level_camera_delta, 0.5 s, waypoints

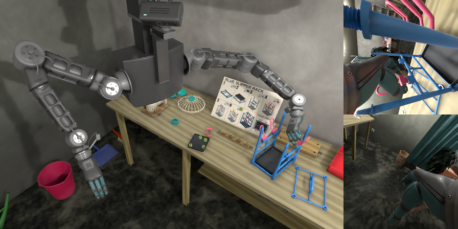R -337 829 565, 0 100 0, 54 0 -84, 96, tips 15 -12 123, 21 106 124, 4 106 125, -13 107 122. L 646 885 827, 41 73 -54, 80 -1 60, 18, tips 17 -25 124, 16 -70 125, 7 -45 63, -10 -43 56. Base. Camera 1078, -2 63 78, 100 3 0

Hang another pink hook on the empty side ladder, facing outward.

R500500500 L500511500500500500485t501483496i502516496m500500500r500500500 B500500500
